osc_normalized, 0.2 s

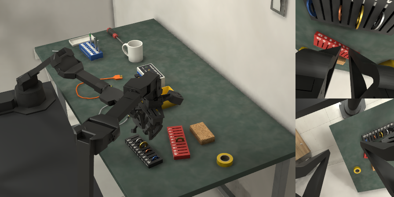R 364 -212 265, -10 0 -99, 2 100 -1, 66. L 459 -11 82, 49 0 -87, -5 100 -3, 16. Camera -90 -1452 1292, 29 78 -56, 93 -37 -4

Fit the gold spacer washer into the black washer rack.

[0.000, 0.000, 0.000, 0.000, 0.000, 0.000, -1.00, -0.132, 0.021, -0.009, 0.002, 0.155, 0.106, 0.52]
